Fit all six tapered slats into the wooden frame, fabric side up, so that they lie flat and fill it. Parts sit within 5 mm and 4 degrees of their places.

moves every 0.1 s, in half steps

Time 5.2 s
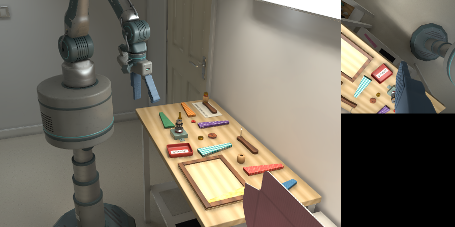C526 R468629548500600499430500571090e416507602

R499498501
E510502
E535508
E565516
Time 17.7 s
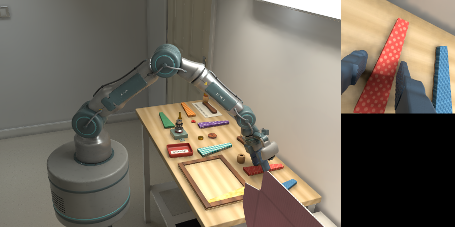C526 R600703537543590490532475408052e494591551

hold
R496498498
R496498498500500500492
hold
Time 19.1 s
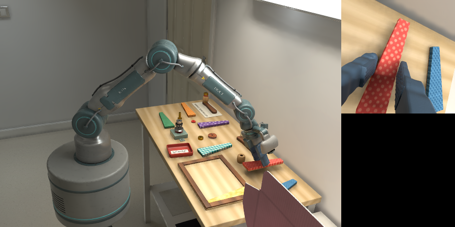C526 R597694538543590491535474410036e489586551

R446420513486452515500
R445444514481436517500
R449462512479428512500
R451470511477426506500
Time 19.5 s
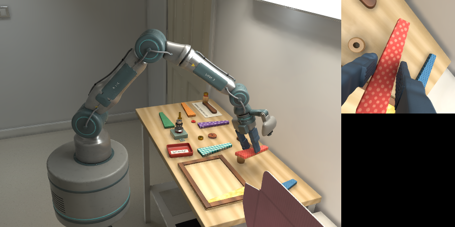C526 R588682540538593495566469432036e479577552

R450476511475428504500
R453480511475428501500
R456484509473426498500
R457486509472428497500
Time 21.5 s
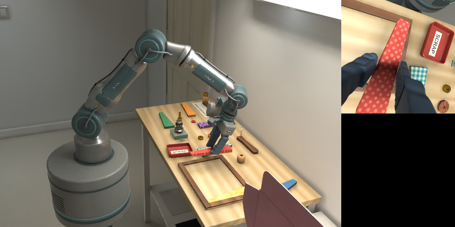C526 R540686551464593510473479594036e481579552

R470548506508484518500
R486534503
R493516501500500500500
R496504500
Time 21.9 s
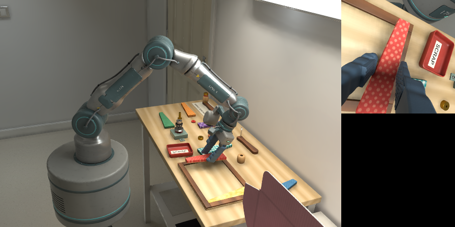C526 R537694551456589511468473591036e487584551

hold
hold
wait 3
R500498500
hold
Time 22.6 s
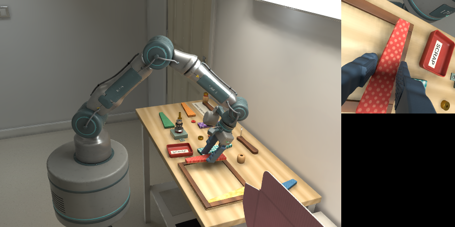C526 R536694551456589511468473591036e487584551

hold
R497496501
hold
R495500502501500498500
R494508504501500494500
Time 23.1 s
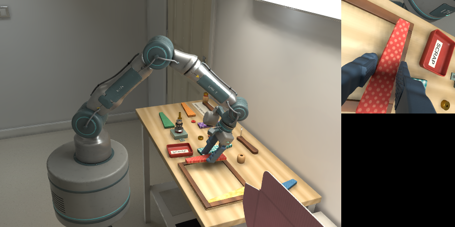C526 R537695552457589511468473591036e487584551

R494514504502500492500
R494516504502500492500
R496516503503500495500
R497510501
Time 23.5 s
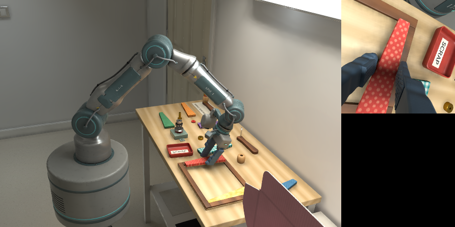C526 R536699552461591512467473590036e486583551

R495506502
R492500503
R492500503
R495502502499500502500
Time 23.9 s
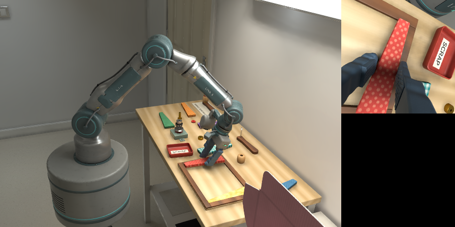C526 R535700553461591512467474590036e486583551

R496504503497500505500
R496504503
R497504501500500504500
hold
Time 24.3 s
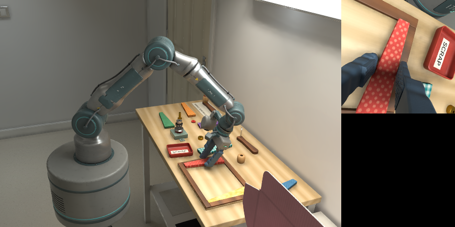C526 R535701553458590512468473591036e487585552

hold
hold
R497496501499500497510
R497496501501500498509
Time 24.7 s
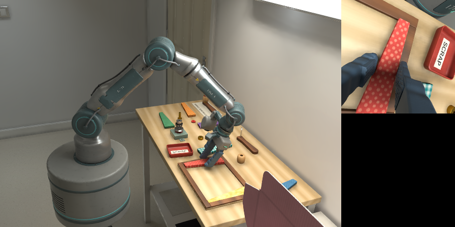C526 R535701553458590511468474591036e488585552

R497496501500500500500
hold
hold
hold
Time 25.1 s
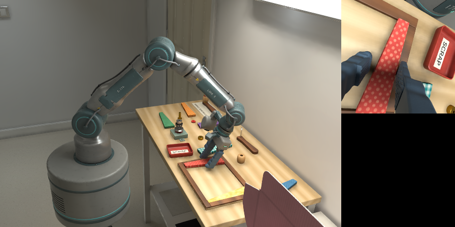C526 R535701553458590511468473591045e488585552

R503476495
R514454489500500496500
R540442475498500475500
R564446461497500454505
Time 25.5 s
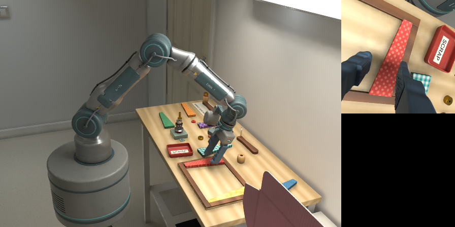C526 R542692549468594511465478591045e484582551

R575456455493500438500
R577468455490500428509
R581474452487500427500
R588478446484500430503
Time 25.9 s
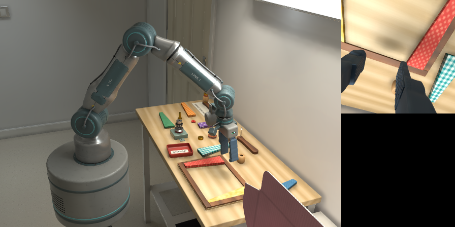C526 R559686539516599504460503592057e470571550

R598482439484498445500
R603486434488498464500
R606496433499496488500
R600504435514494507500
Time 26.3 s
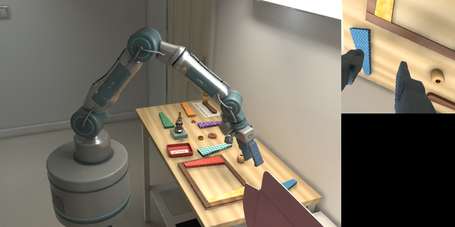C526 R578684528536593499460516590057e475575545

R590512444530490517500
R579514452539490517500
R571520459541490511500
R566530463539492506500
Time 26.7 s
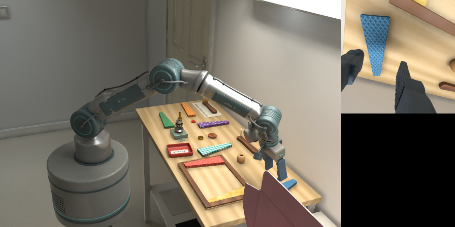C526 R598688516522593528453485587057e495599531

R549538472529494500500
R525536485
R508520497
hold
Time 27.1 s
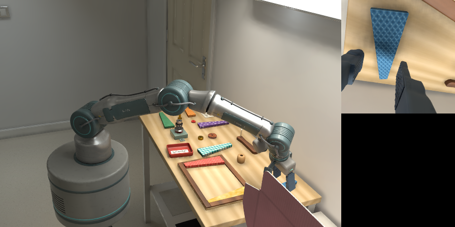C526 R604694513522591537451478584057e503616523

hold
hold
R496500500
R494510499
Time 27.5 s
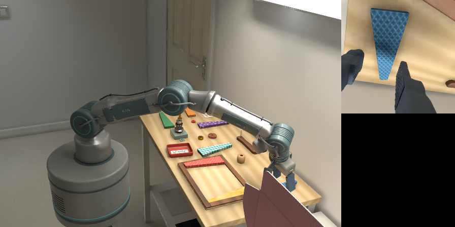C526 R603695512522591536451478584057e503616523

R495522498
R495530498501502498500
R496530498
R494520499
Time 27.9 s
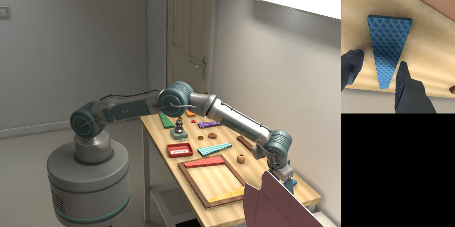C526 R603702512523590537452478585057e503617523

R496512500
hold
R497500501
R497498501500500500479
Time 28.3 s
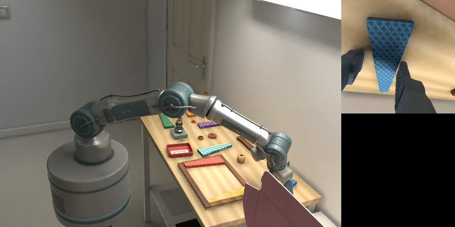C526 R603703512523590537452478585057e503618522

hold
hold
hold
hold
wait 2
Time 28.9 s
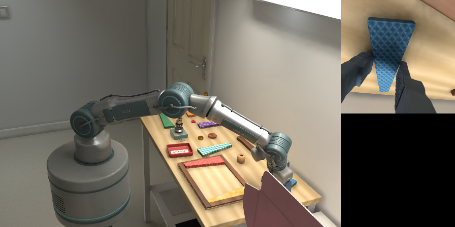C526 R603703512523590537452478585042e503618522

R496496500500500500490
hold
hold
hold
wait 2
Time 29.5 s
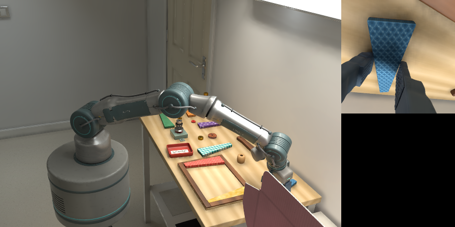C526 R603703512523590537452478585041e503618522

R492474503
R482450507498500499500
R462436516489504495500
R444438523478510490500
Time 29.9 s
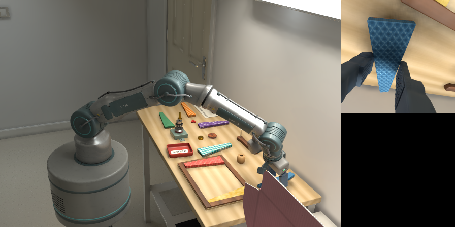C526 R598694514526591532453483587041e499608525

R428444529468514488500
R414454532459518484500
R401466537459522484500
R391472546468524488500
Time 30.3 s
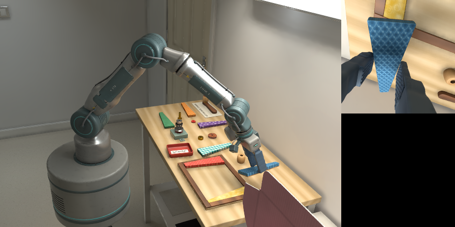C526 R583686520538592505464510593041e479579540

R385482551486522498500
R382494554508518507500
R380504557529514513500
R382512557544510514500
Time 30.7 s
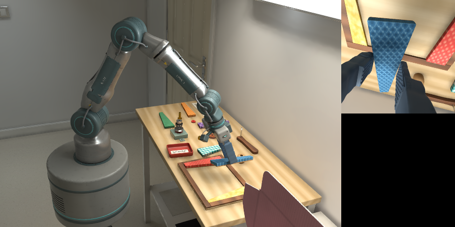C526 R555685533536593505478504598041e461566548

R390520558549506510500
R405532554542504506500
R427538541530502503500
R457536525516502502500
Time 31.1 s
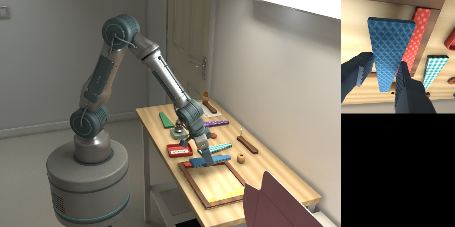C526 R538692543534590527481478596041e455564545

R479528510
hold
hold
hold
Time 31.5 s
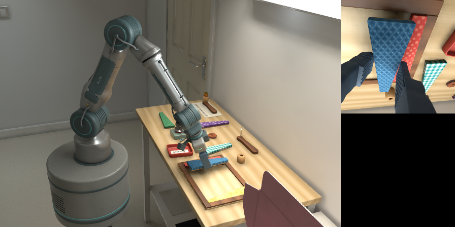C526 R536695543533590528482477596041e456565545

R496504500500500502500
R494512499497498506500
R494516499497498506500
R494516499498500504500
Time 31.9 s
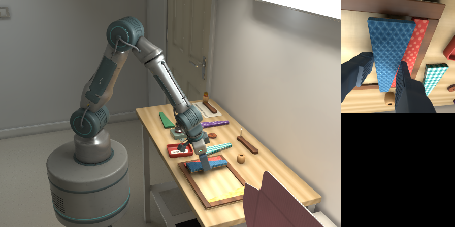C526 R536698543530592527482478596041e458566544

R494512499
R496508500500500502500
R500502504502500502500
R501500506504500500500
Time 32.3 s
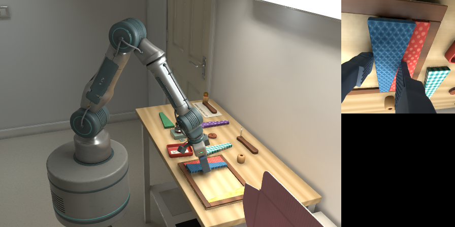C526 R536700544528592528482477596041e460567544

R502498504506500499500
R498498500508500499500
R498498500508500499500
R498500500506500499500
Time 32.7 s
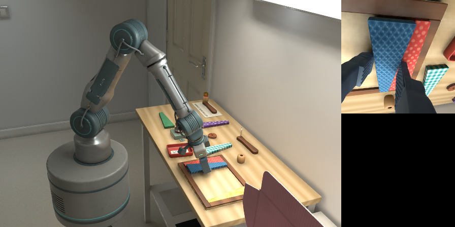C526 R536700544529590532482472594041e462567542

hold
R498498500502500500500
hold
hold
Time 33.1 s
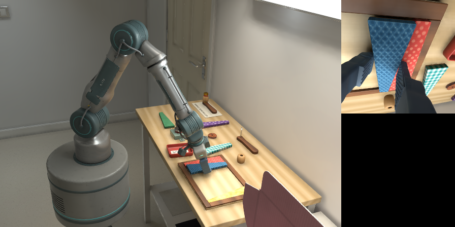C526 R536700544529590534482471594041e462568542

R498498500500500500510
R498498500500500500509
hold
hold
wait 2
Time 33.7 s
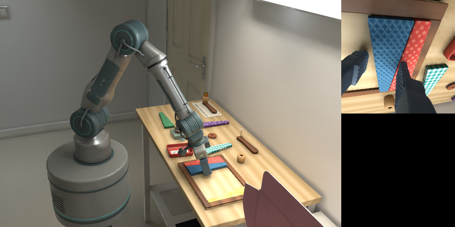C526 R536700544529590534482471594050e462568542

R495478512
R496460528500502500500
R494448562496506502500
R494450592494512506500
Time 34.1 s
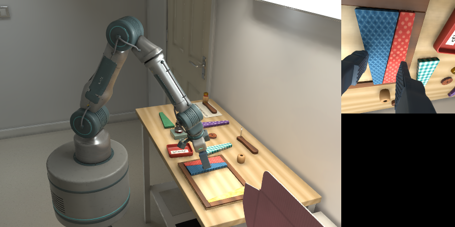C526 R536694550529590532484471594050e457565547

R492458612492520508500
R492468614490528508500
R494476614492532506500
R494480612494534504500
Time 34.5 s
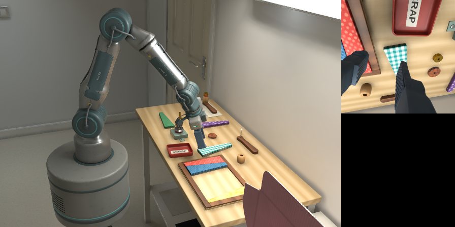C526 R535687574529594520503478598050e448561559

R494484613498536504500
R493486617500538502500
R492490619507538503500
R493492621511538501500
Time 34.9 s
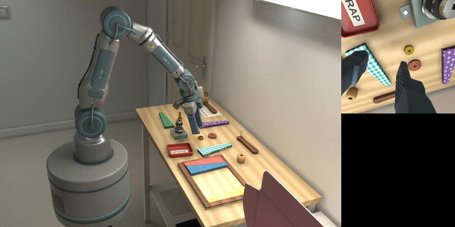C526 R534685599531594511529479593050e447561568

R494492620516536502500
R492496621522536505500
R492498621527536508500
R492500623531534511500
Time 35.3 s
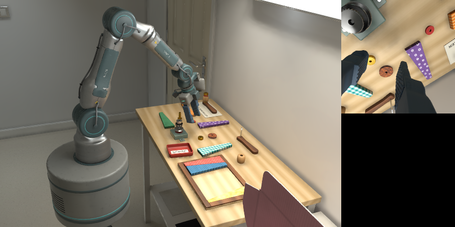C526 R533684625532594516553469579050e449563577

R492502622532532516500
R493504620533532519500
R491506620532530524500
R491508619531528528500
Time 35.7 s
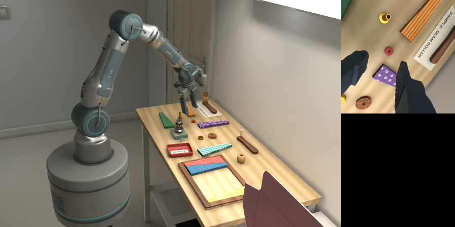C526 R531685651524592529573463557050e455567586

R492512620527526530500
R492516618525524531500
R493524608520520525500
R494530592513514517500
